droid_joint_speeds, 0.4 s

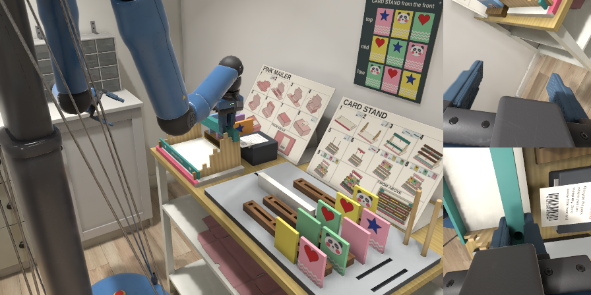R joints -21 13 94 7 -103 -58, 491 -33 143, 2 13 -99, 99 -17 0, 21. L joints 79 -7 95 57 -109 -166, 300 412 130, 71 -49 -50, -63 -14 -77, 94. Torso joints 768. Base. Camera -318 -932 666, 59 67 -44, 75 -66 -1

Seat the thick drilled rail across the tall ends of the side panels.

[0.00, 0.00, 0.01, 0.00, -0.02, 0.00, 0.88, 0.00, 0.00, 0.00, 0.00, 0.00, 0.00, 0.00, 0.000, 0.000, 0.000, 0.000]
